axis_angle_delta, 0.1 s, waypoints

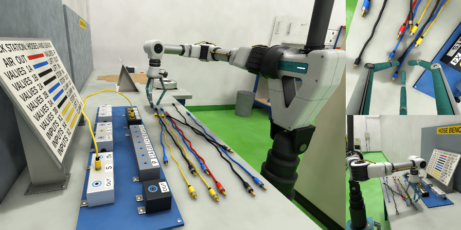R 476 -469 43, 0 0 -100, 100 1 0, 28, tips 0 -20 200, 18 10 199, -18 10 199. Base. Camera 682 523 354, -29 -89 -35, -96 29 6

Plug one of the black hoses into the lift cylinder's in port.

position: -0.1 0.0 -0.1; rotation: 0.87 -0.49 0.08 0.1; gripper: 2.0; thumb: 0.0 0.3 -0.1; index: -0.3 -0.2 -0.1; middle: 0.3 -0.2 0.0
base: 0.0 0.0 0.0
